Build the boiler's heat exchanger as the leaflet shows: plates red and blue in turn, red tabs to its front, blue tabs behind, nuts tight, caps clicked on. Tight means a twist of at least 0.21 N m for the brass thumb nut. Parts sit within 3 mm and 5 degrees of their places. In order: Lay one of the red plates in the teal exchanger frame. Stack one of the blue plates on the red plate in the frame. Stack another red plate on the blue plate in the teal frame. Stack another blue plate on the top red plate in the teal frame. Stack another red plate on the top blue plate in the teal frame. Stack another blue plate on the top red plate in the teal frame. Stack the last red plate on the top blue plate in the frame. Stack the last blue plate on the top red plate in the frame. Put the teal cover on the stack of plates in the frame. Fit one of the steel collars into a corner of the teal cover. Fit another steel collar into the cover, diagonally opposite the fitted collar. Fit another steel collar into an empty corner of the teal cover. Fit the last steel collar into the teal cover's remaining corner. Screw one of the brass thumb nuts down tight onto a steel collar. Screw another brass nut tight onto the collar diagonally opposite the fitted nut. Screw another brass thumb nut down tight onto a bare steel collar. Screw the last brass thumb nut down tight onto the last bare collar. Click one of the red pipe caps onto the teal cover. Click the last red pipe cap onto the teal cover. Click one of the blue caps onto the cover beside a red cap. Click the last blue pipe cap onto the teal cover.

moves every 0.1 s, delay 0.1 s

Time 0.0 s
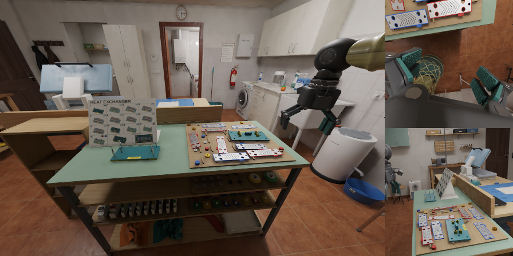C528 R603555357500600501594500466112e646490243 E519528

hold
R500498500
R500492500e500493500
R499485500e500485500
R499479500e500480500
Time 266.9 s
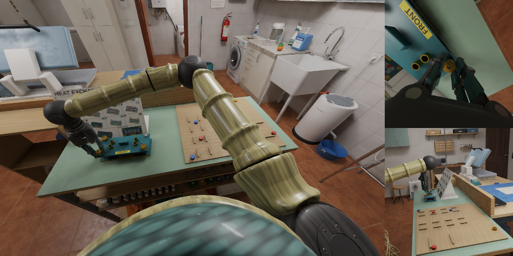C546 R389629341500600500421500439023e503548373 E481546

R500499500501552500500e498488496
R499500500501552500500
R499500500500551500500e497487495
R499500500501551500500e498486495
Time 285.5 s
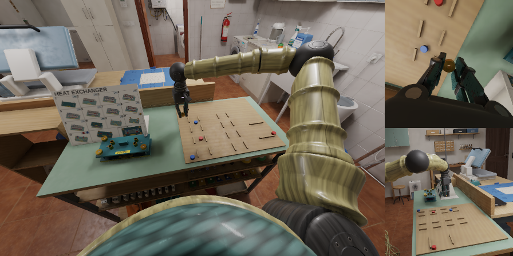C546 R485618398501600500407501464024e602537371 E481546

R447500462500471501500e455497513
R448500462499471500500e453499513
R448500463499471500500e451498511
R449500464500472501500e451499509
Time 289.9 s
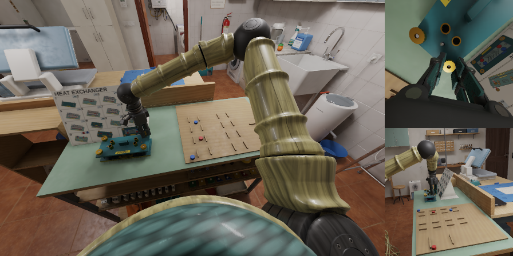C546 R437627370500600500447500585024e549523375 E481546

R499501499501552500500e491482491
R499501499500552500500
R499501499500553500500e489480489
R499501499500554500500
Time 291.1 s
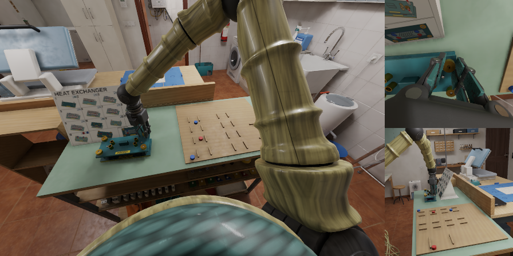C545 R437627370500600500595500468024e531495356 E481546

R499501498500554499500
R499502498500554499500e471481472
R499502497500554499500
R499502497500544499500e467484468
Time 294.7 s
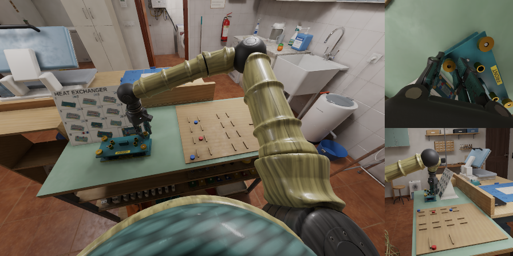C546 R437627370500600500443500418031e553538381 E481546

R500500499500472500500
R500500499
hold
hold
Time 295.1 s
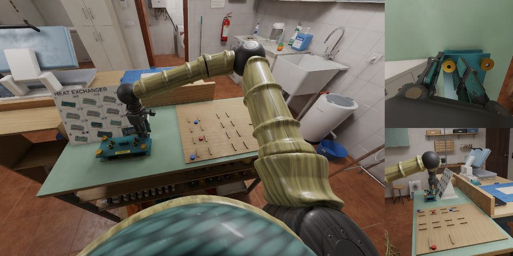C546 R437627370500600500484500401031e554540381 E481546

R500500500500522500488e500499500
R500500500500544500500
R499500500500551500500e498489497
R499500500500552500500
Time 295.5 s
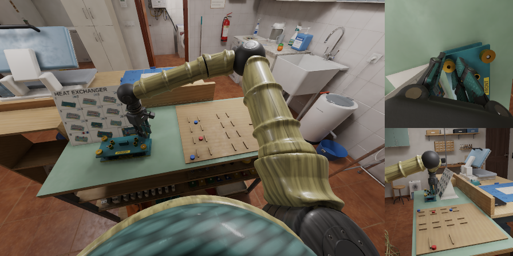C546 R437628370500600500453500412025e553539381 E481546

R499500500501552500500e497487496
R499500500501552500500
R499500500500552500500e496486495
R499500500501552500500e495486495
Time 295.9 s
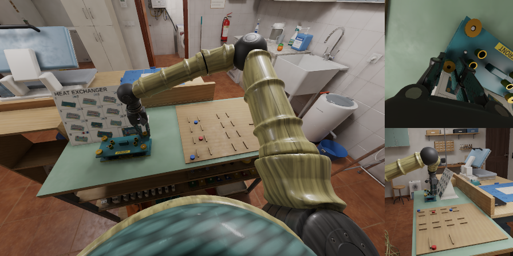C546 R437628370500600500404500472024e552533379 E481546

R499500500501551500500
R499500500501551500500e495485494
R499500499501552500500
R499500499500552500500e494483493
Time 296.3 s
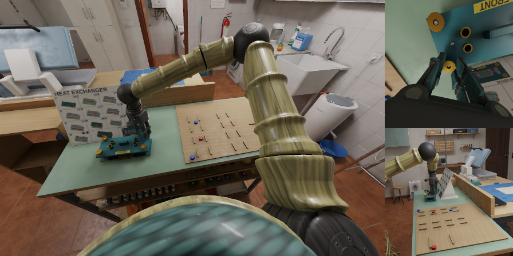C545 R437627370500600500412500548024e550527377 E481546

R499500499501551500500e493484493
R499500499501552500500
R499500499500552500500e492480490
R499500499501553500500e491481490
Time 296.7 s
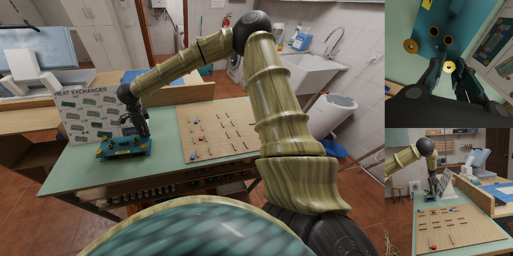C546 R437628370500600500473500596024e547519373 E481546

R499500499501554500500
R499500499500554500500e488478487
R499500499500554500500e487478486
R499500499501554500500e485477484
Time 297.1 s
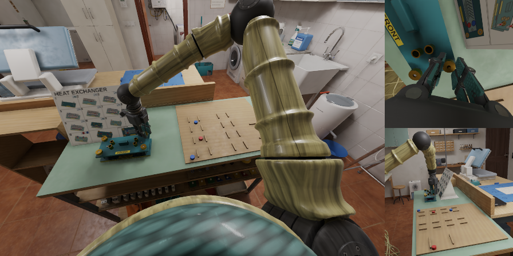C545 R437628370500600500552500586024e542510368 E481546

R499501498501554500500
R499501498500554500500e481476480
R499501498500554500500e480477479
R499501498500555500500e478477478
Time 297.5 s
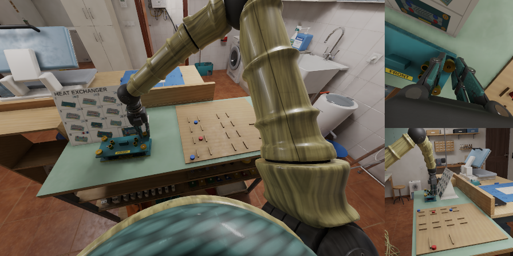C545 R437627370500600500598500520024e535499360 E481546

R499501498500555499500
R499501498500554499500e473477473
R499501498500554500500e473480473
R499501498500554500500e471481471
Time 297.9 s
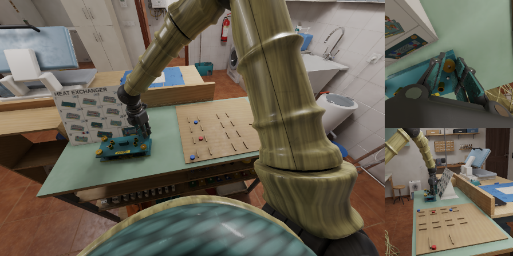C545 R437628371500600500580500441024e525489350 E481546

R499501497500553499500e469483470
R499501497500552499500e469485470
R499501497500535499510
R499501497500493499507e501503503
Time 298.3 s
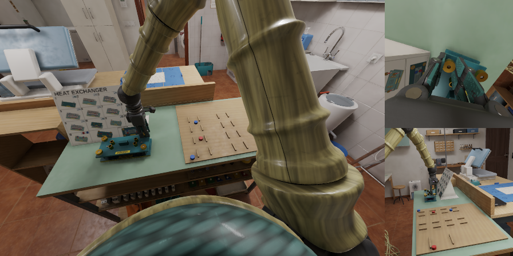C546 R437628371499600500512500401024e513481337 E481546

R499501498500459500500
R501500501500447500500e529517530
R500500500500445500500
R499500500500446500500e528521531
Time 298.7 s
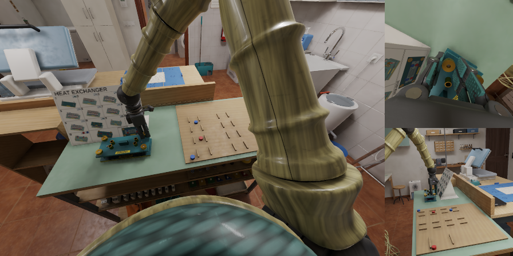C546 R437628370500600500550500413031e519485343 E481546

R499500500500446500500
R500500500499446500500e525524527
R500500500499447500500
R500500500500447500500e522525523
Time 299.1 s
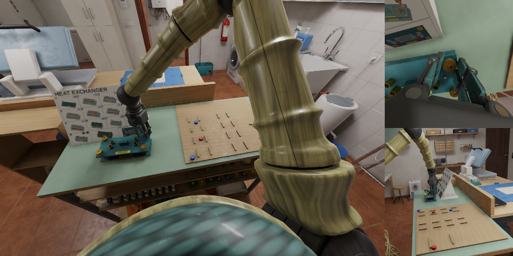C546 R437628370500600500598500479031e530494356 E481546

R500500500500446500500
R500500500499446500500e518525520
R500500500499446500500e517525518
R500501500500446500500e515524516
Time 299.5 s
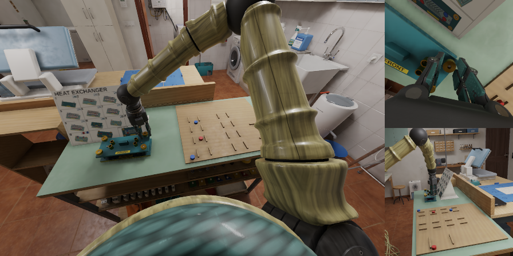C546 R437628370500600500582500557031e539505365 E481546

R500500500500446500500
R500500500500446500500e512522513
R500500499500447500500
R500501500500448500500e509520510
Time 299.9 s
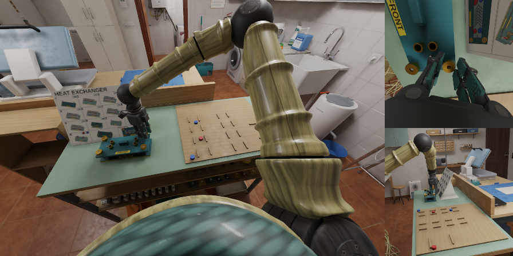C545 R437628370500600500513500599031e545515372 E481546

R499500500500448500500e509521510
R500500499499449500500
R500500500499449500500e507517508
R500500500500448500500e506518508
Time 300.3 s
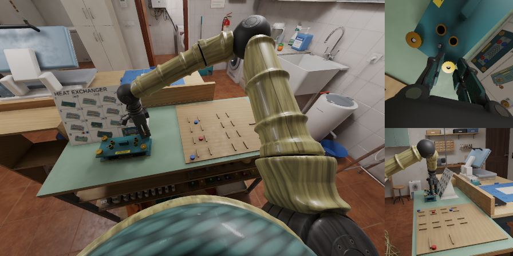C546 R437628370500600500439500579031e549523375 E481546

R500500500500448500500
R500500500500449500500e504515505
R500500500500449500500e505517506
R500500500500449500500
